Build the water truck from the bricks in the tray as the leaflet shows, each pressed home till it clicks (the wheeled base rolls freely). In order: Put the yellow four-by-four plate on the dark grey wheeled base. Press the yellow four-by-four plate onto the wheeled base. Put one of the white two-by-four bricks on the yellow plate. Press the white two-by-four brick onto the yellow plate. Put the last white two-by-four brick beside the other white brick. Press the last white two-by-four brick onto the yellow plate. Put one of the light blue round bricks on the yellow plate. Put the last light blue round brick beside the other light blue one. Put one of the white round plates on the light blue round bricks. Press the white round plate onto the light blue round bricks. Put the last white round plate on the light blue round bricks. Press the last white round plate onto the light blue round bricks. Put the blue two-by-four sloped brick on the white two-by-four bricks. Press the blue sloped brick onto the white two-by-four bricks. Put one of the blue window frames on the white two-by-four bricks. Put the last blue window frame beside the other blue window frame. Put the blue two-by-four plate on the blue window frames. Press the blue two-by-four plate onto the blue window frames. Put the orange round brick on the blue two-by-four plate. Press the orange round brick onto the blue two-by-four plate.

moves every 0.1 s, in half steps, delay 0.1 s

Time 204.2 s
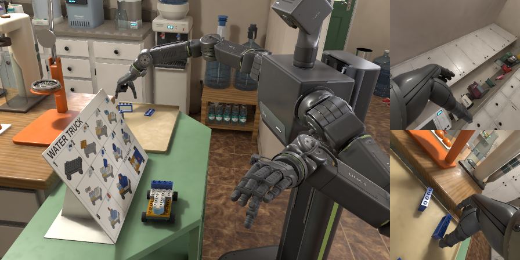C528 R427651609501600499400501492051t513496605i513583606m505536562r492534556l482533550e523590609 L524587350448550431530587540081t513510603i518411604m503410605r489410602l476412586e622619379

hold
hold
hold
hold
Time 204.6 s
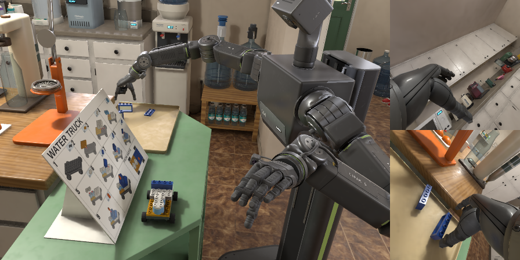C528 R426653610500600500400500492051t513496605i513583606m505536562r492534556l482533550e521591608 L524587350448550431530587540081t513510603i518411604m503410605r489410602l476412586e622619379

hold
hold
hold
R502496497
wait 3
R503506500
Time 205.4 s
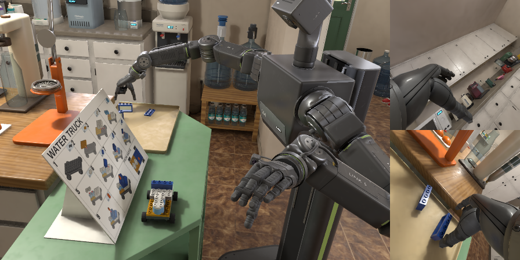C528 R426653609500600500400500492051t513496605i513583606m505536562r492534556l482533550e521591608 L524587350448550431530587540081t513510603i518411604m503410605r489410602l476412586e622619379

R503514500
R502522497
R501528498
R501532498
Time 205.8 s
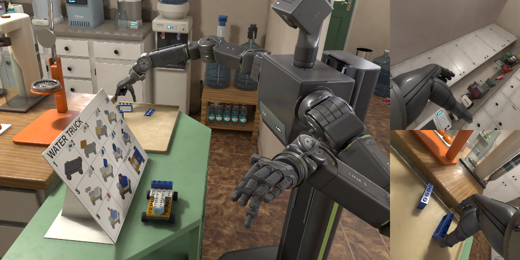C528 R426655609500600500400500492051t513496605i513583606m505536562r492534556l482533550e521592607 L524587350448550431530587540081t513510603i518411604m503410605r489410602l476412586e622619379

R503532500e490506493
R501528498
R503524500
R503518500
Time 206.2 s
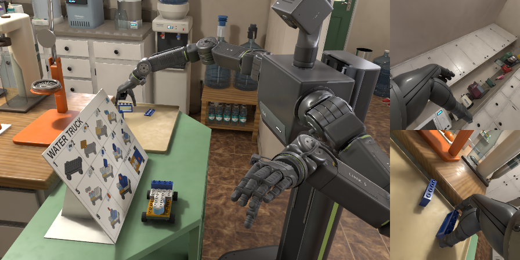C528 R426660609500600500400500492051t513496605i513583606m505536562r492534556l482533550e520593606 L524587350448550431530587540081t513510603i518411604m503410605r489410602l476412586e622619379

R503514500
hold
hold
hold
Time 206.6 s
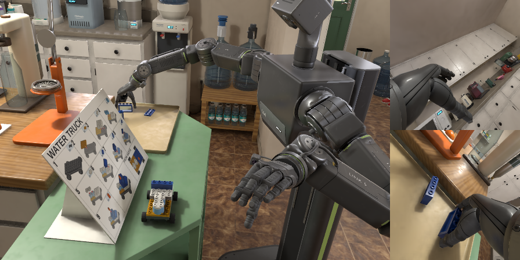C528 R426663609500600500400500492051t513496605i513583606m505536562r492534556l482533550e519594606 L524587350448550431530587540081t513510603i518411604m503410605r489410602l476412586e622619379

Rt500501500i500499500
Rt500507500i500493500
Rt500510500i500490500
Rt500510499i500490499
Rt500499500i500502500r500500499l500500499
Rm500500499
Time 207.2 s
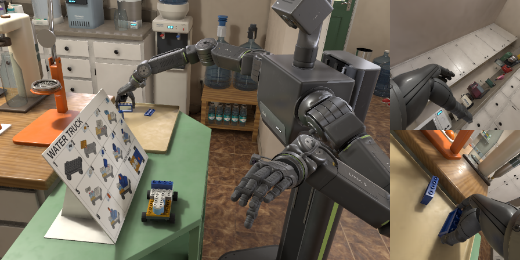C528 R426663609500600500400500492041t513503605i513576606m505536562r492534556l482533550e519594606 L524587350448550431530587540081t513510603i518411604m503410605r489410602l476412586e622619379

Rr500500498l500500498
Rt500503500i500497500m500500498
hold
Rt500502499i500498499m500500501r500500501l500500501
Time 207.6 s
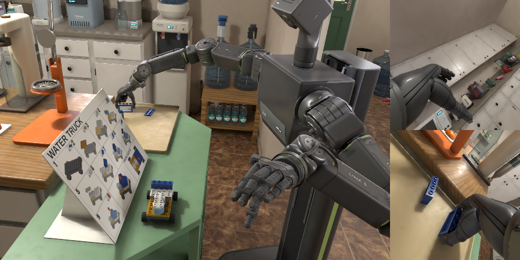C528 R426663609500600500400500492043t513501605i513578606m505536561r492534554l482533549e519594606 L524587350448550431530587540081t513510603i518411604m503410605r489410602l476412586e622619379

Rt500499500i500501500
Rm500500501
Rt500503500i500497500m500500499r499500499l500500499
Rt500503500
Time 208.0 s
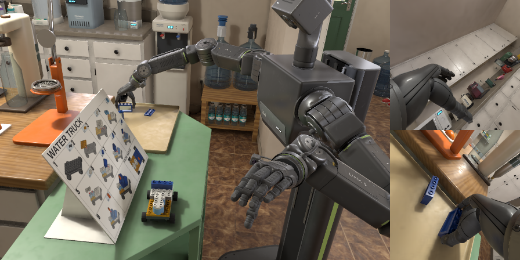C528 R426663609500600500400500492043t512501605i513578606m505536562r492534555l482533550e519594606 L524587350448550431530587540081t513510603i518411604m503410605r489410602l476412586e622619379

hold
hold
hold
R503492500t500507501i500494501m500500499
R503486500t500512500i500489500m500500498r500501498l501501498
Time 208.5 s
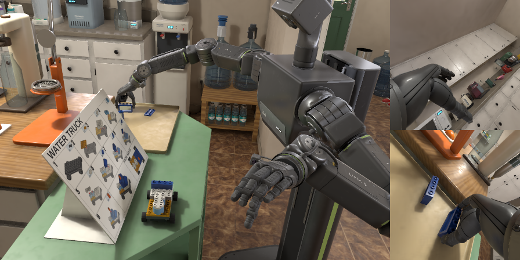C528 R426663609500600500400500492041t513502604i513576605m505536561r491534554l482533549e519594606 L524587350448550431530587540081t513510603i518411604m503410605r489410602l476412586e622619379

R503480500t501515500i501485500m500500497r500500498
R502476501r500500498
R502470501m500500497r500500498l500500498
R503464500r500500498
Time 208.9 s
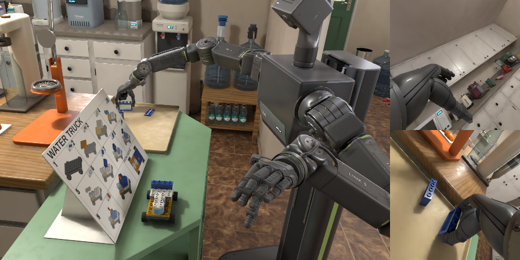C528 R426660609500600500400500492039t513504605i513575605m505536558r491534552l482534547e520593606 L524587350448550431530587540081t513510603i518411604m503410605r489410602l476412586e622619379

R501464498m500500497r500500498l500500498
R501466498
R503474500t500514499m500500498r500501498l500501498
hold
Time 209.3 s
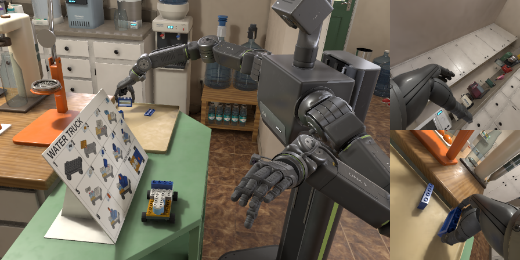C528 R426655609500600500400500492039t513504605i513575605m505537555r491534550l482534545e521592607 L524587350448550431530587540081t513510603i518411604m503410605r489410602l476412586e622619379

R503492500
Rm500501499r500501499l500501499
hold
hold
R505484494
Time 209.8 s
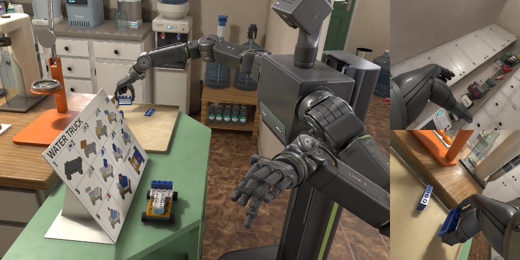C528 R426653609500600500400500492040t512504604i513575605m505537553r492535548l481535543e521591607 L524587350448550431530587540081t513510603i518411604m503410605r489410602l476412586e622619379

R509474484
R522468461
R537470435500502500500
R551474408
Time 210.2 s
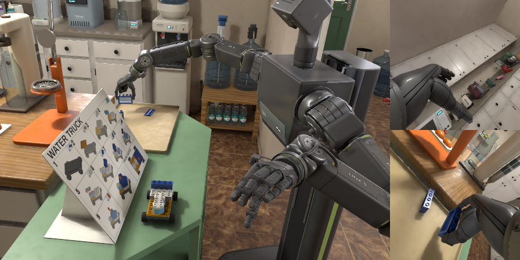C528 R428650605500600500400500492040t512504604i513575605m505537553r492535548l481535543e523590609 L524587350448550431530587540081t513510603i518411604m503410605r489410602l476412586e622619379

R558480388e536488522
R564484377499502502500e531488519
R567488373
R569488371498502499500
